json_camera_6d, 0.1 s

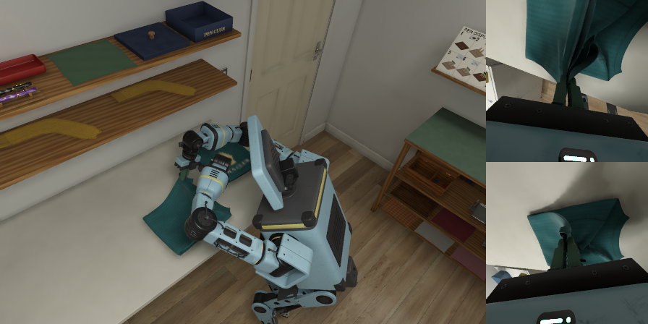R -279 73 1715, -28 81 52, 65 -23 72, 4. L -148 173 1627, -28 80 53, 66 -24 71, 5. Base. Camera 1456, 8 -71 -70
{"right": {"position": [-0.279, 0.073, 1.715], "rotation": [-0.701, -0.544, 0.462, 0.655, -0.232, 0.719], "gripper": 0.004}, "left": {"position": [-0.148, 0.173, 1.627], "rotation": [-0.696, -0.550, 0.462, 0.660, -0.236, 0.714], "gripper": 0.005}, "base": [0.000, 0.000, 0.000]}

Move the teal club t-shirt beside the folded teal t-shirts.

{"right": {"position": [-0.269, 0.079, 1.736], "rotation": [-0.700, -0.544, 0.462, 0.645, -0.207, 0.735], "gripper": 0.000}, "left": {"position": [-0.137, 0.179, 1.649], "rotation": [-0.696, -0.548, 0.465, 0.649, -0.203, 0.733], "gripper": 0.007}, "base": [0.000, 0.000, 0.000]}
